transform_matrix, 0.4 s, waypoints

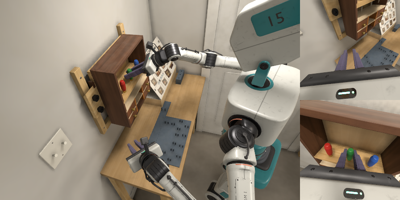R 620 172 464, 77 41 -48, 46 -89 -2, 25. L 417 408 309, 79 -30 -53, -36 -93 0, 22. Base. Camera 13 678 1040, 49 -51 -70, -79 -60 -11
right matrix: 0.437 0.462 0.772 0.620 0.205 -0.887 0.414 0.172 0.876 -0.023 -0.482 0.464; gripper: 0.025
left matrix: 0.494 -0.355 0.794 0.417 -0.192 -0.935 -0.299 0.408 0.848 -0.005 -0.530 0.309; gripper: 0.022
base: 0.000 0.000 0.000

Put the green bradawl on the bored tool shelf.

right matrix: 0.438 0.462 0.771 0.620 0.206 -0.887 0.414 0.172 0.875 -0.023 -0.484 0.457; gripper: 0.044
left matrix: 0.494 -0.355 0.794 0.416 -0.192 -0.935 -0.299 0.408 0.848 -0.005 -0.530 0.309
